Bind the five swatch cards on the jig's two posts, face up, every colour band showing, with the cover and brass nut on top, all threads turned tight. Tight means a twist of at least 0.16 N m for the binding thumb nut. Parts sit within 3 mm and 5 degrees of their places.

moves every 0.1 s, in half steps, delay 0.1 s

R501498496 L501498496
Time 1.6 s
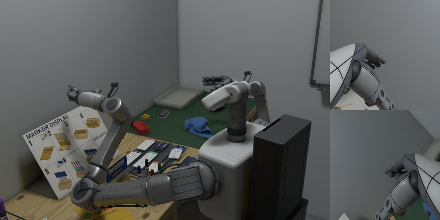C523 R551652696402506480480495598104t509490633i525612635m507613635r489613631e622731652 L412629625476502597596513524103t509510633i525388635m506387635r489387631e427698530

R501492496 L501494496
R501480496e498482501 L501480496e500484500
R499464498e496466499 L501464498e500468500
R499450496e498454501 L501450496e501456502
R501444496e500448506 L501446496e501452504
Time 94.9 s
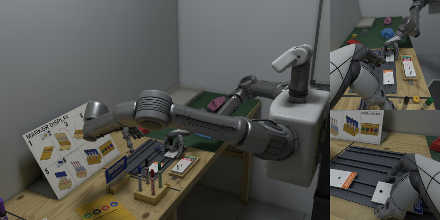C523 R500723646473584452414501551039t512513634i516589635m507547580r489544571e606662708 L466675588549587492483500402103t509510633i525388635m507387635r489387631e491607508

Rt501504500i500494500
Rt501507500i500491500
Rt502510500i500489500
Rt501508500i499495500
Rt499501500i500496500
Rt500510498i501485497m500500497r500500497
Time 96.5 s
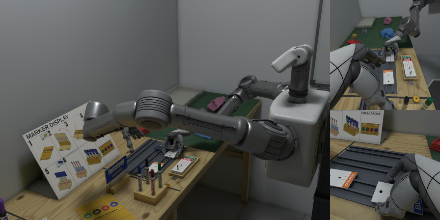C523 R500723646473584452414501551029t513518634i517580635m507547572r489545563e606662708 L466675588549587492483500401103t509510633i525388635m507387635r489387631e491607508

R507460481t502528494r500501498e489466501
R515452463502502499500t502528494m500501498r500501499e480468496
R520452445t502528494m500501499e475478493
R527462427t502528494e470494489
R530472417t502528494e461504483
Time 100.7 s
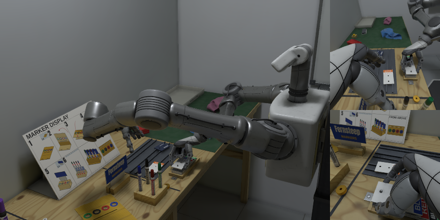C523 R509716609473585455415501552030t513518634i516580635m507548568r489546560e585667696 L466675588549587492483500401103t509510633i525388635m507387635r489387631e491606508

R504504501t500528493
Rt500528494
R502500501t500528494
Rt500528494
Rt500528493
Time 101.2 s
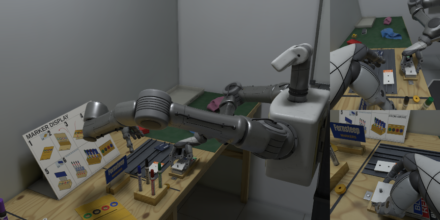C523 R509717609473585455415501552030t513518634i516580635m507548568r489546560e585667696 L466675588549587492483500401103t509510633i525388635m507387635r489387631e491606508

Rt500528493
Rt500528493
R502502501t500528493
R502506501t500528493
R504508499t500528494
R504506499t500521496i503479496
R502504501t500507499i501493499
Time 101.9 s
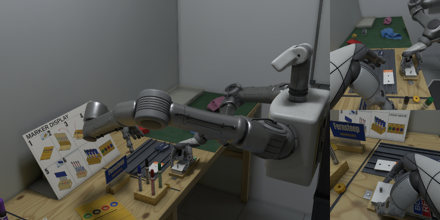C523 R509718609473585455415501552030t513518634i516580635m507548568r489546560e585668696 L466675588549587492483500401103t509510633i525388635m507387635r489387631e491606508

Rt500499500i499500500
Ri499500500
Rt500499500i500501500
hold
Rt500498500i500503500
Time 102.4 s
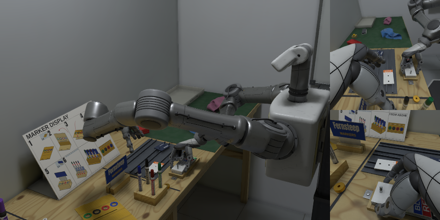C523 R509719609473585455415501552034t513516634i516582635m507548568r489546560e586669696 L466675588549587492483500401103t509510633i525388635m507387635r489387631e491606508

Rt499494500i500507500m500499504r500499503
Rt499495500m500499506r500499506
Rt500498500m500500506r500499506
Rm500500507r500499506
Rm500500506r500499505
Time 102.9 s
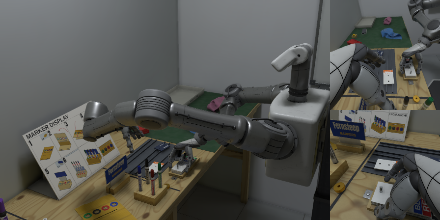C523 R509719609473585455415501552041t512511634i517589635m507548574r489545566e586669696 L466675588549587492483500401103t509510633i525388635m507387635r489387631e491606508

Rt500501500m500499505r500498504
Rr500499503
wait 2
R502490501
R502482501
R500470500
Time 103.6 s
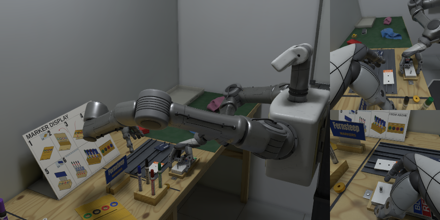C523 R509718609473585455415501552040t512512634i517589635m507547580r489543571e586669696 L466675588549587492483500401103t509510633i525388635m507387635r489387631e491606508

R495460503e492464506
R481458507500498500500
R467464513500496500500
R448476520498494501500
R435488525498492501500
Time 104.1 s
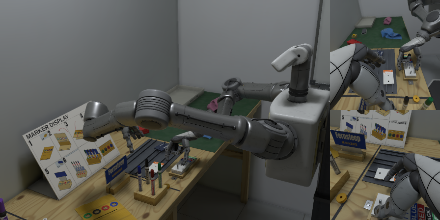C523 R504710610474585455414501551040t512512634i517589635m507547580r489543571e584660697 L466675588549587492483500402103t509510633i525388635m507387635r489387631e491606508

R430504528498492501500e489486495
R430514526498492501500e484494489
R441520523499492502500e485504487
R455522518499494502500e489514488
R473520513e494516492
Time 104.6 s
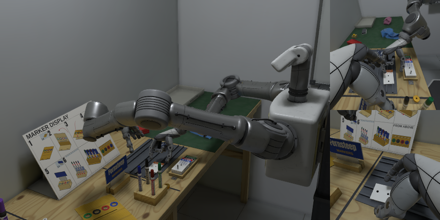C523 R486711617478584451410502544040t512512634i517589635m507547580r489543571e581657695 L466675588549587492483500401103t509510633i525388635m507387635r489387631e491606508

R488516507499498502500e497514495
R495508503e495508494
Re499506498
hold
hold
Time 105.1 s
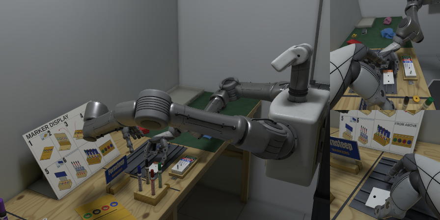C523 R482715618478584450409501542040t512512634i517589635m507547580r489543571e580659694 L466675588549587492483500401103t509510633i525388635m507387635r489387631e491606507

R500510492499504502500
R498522485
R495530480500506500500
R495532480500506500500e485528479
R498526487
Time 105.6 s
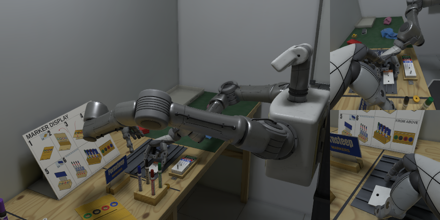C523 R481719616476584451411501545040t512512634i517589635m507547580r489543571e578665692 L466675588549587492483500401103t509510633i525388635m507387635r489387631e491606507

R502516494
R502506501
hold
R502500501i499498500
Rt500503500i499495500
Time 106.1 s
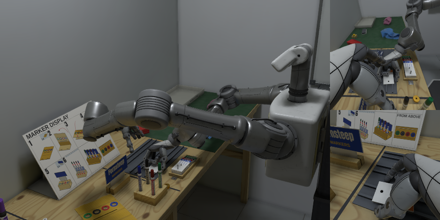C523 R480723614475584451411501546039t512512634i517589635m507547580r489543571e577668690 L466675588549587492483500401103t509510633i525388635m507387635r489387631e491606508

Rt501507500i499492500
Rt500499500i500489500
Rt500503500i500496500
Rt500514499i501489498m500500498r500500497
Rt501525496i502481495m500500496
Rt502527496i503479495r500500497
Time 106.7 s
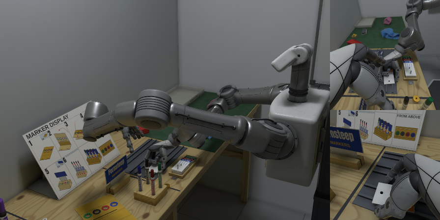C523 R480723614475584451411501546035t512513634i517580635m507547580r489543571e577668690 L466675588549587492483500401103t509510633i525388635m507387635r489387631e491606508

Rt503531494i503478494m500500497r500500497
Rt502531494i502478494m500500497r500500497
Rt503531493m500500497r500500497
Rt503531493m500500497r500501497
Rt503530494m500500497r500501497
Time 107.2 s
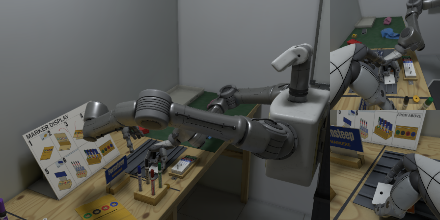C523 R480723614476584451411501546031t513515634i517577634m507547574r489544566e577668690 L466675588549587492483500401103t509510633i525388635m507387635r489387631e491606508

Rt503530494m500500497r500501497
R501492502t503530494m500500497r500501497
R501484502t503530494m500501497
R506470502500502500500t503530493r500501498
R516462501t502529494i503477494m500501499r500501499
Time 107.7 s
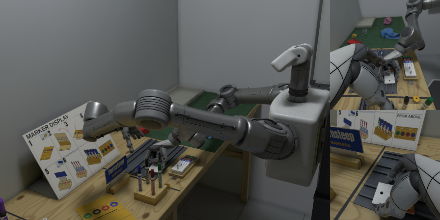C523 R480722614476584451411501546031t513516634i516578635m507547569r489545561e577667690 L466675588549587492483500401103t509510633i525388635m507387635r489387631e491606508

R534454499500502500500t502529494m500501499
R548452499500504500500t502528494e511468518
R565458500502506499500t502528494i503475493
R578470498502506499500t502527494
R586482498501506498500t502528494
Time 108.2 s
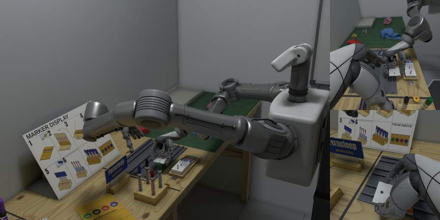C523 R490711614474584453413501550031t513517634i517579635m507549567r489546560e581660695 L466675588549587492483500401103t509510633i525388635m507387635r489387631e491606507

R584496499501506498500t502528494e531504522
R569504499502506499500t502528494
R552508499t502528494
R532510499501502498500t502528494
R515506498t501528494
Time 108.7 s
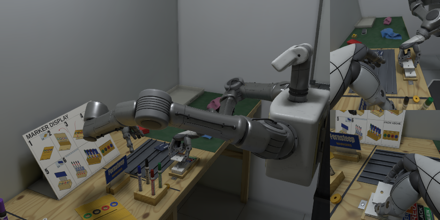C523 R509710613472585455416501554031t513517634i517579635m507549567r489546560e588663699 L466675588549587492483500401103t509510633i525388635m507387635r489387631e491606508

Rt501528494
R504500499t501528494
Rt501528494
Rt501528494
Rt501528494
R502498501502500499500t501528494
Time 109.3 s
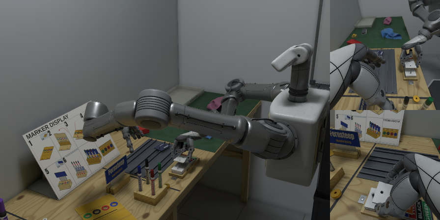C523 R510711613472585456416501555031t513517634i517579635m507549567r489546560e588663699 L466675588549587492483500402103t509510633i525388635m507387635r489387631e491606508

R502498501505500497500t501528494
R502498499510500495500t501528494
R503496497512498495500t501528494
R503496497510498495500t501527494
R503496497507500496500t501527494
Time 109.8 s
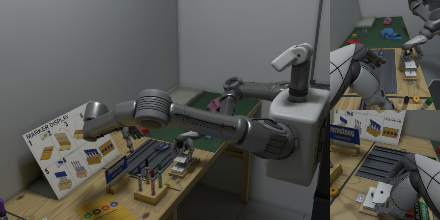C523 R511711613476589461416500554031t513517634i517579635m507549567r489546560e585661698 L466675588549587492483500402103t509510633i525388635m507387635r489387631e491606508

R502498499t501528494
Rt501528494
Rt501527494
Rt501527494
Rt501527494
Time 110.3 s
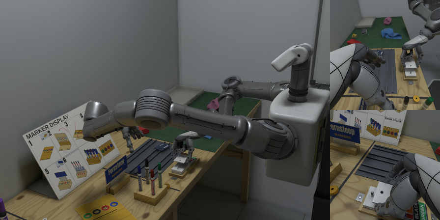C523 R511711613477590464416500554031t513517634i517579635m507549567r489546560e583659697 L466675588549587492483500402103t509510633i525388635m507387635r489387631e491606508

R501498498t500528494
R498500493t500527494e493498496
R496500491t500527494e490498493
R496500491502500501500t500527494e486496490
R496500491t500527494e488502490
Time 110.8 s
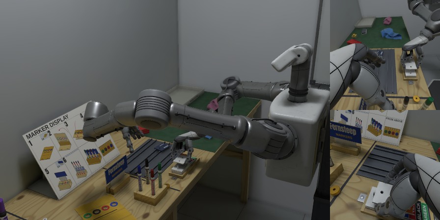C523 R510711611477590464416500554031t513517634i517579635m507549567r489546560e582659696 L466675588549587492483500401103t509510633i525388635m507387635r489387631e491606508

R496500491t500527494e490504491
R496500491t500527494
R499500489t500527494
R498502491t500527494
R498502493t500527494
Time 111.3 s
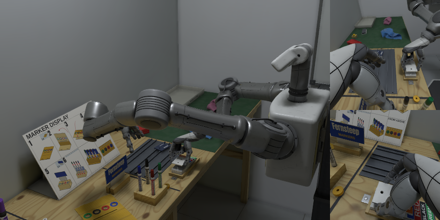C523 R508712609477591464416500554031t513517634i517579635m507549567r489546560e579660693 L466675588549587492483500401103t509510633i525388635m507387635r489387631e491606508

R501504496t500527494
R502504499t500527494
R502504501t500527494
R502502501t500527494
R502502501t500527494
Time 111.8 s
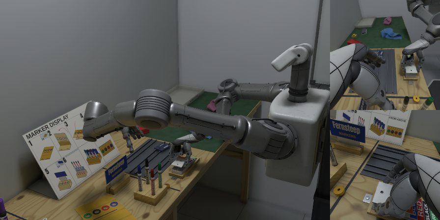C523 R508713608477591464416500554031t513517634i517579635m507549567r489546560e578661692 L466675588549587492483500401103t509510633i525388635m507387635r489387631e491606508

R502502501t500527494
Rt500527494
R504502501t500527494
R504504501t499527494
R502504501t499527494
